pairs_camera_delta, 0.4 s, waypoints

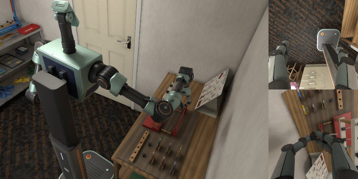R 315 99 1346, 5 84 54, -74 -33 58, 12, tips 0 -15 145, 12 14 147, -12 14 146. L -477 12 1678, -9 73 68, 81 45 -38, 126, tips 0 75 145, 12 -74 147, -12 -74 147. Base. Camera 1329, 5 -75 -66

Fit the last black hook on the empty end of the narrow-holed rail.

R: position x=-78 y=-69 z=+86 rotation rx=+14.8 ry=-10.7 rz=-5.0 grip=-12 thumb thumb_x=+0 thumb_y=+8 thumb_z=-3 index index_x=+0 index_y=-7 index_z=-3 middle middle_x=+0 middle_y=-5 middle_z=-2 | L: position x=-1 y=+0 z=+1 | base forward=+0 left=+0 turn_left=+0.0
